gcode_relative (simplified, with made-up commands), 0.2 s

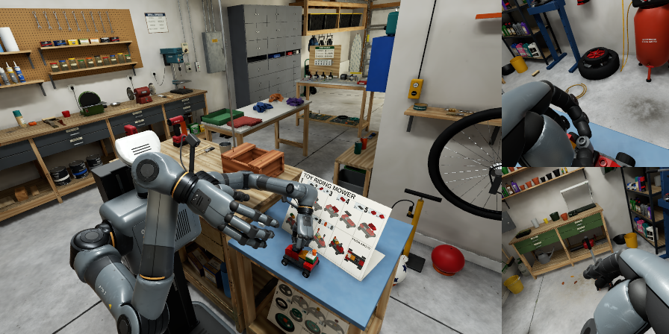R 537 13 1358, 33 75 -57, 91 -41 -1, 96, tips 17 -13 122, 29 106 123, 6 107 125, -18 107 121. L 414 358 914, -20 -28 -94, -76 65 -3, 3, tips 16 -31 107, 25 -57 109, 6 -45 63, -13 -42 57. Base. Camera 832 -306 1687, -61 65 -46, 75 66 -7

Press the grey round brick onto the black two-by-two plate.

T2 G91 G1 X-0.5 Y0.6 Z-2.5 A-0.1 B-0.6 C0.0 S0.0
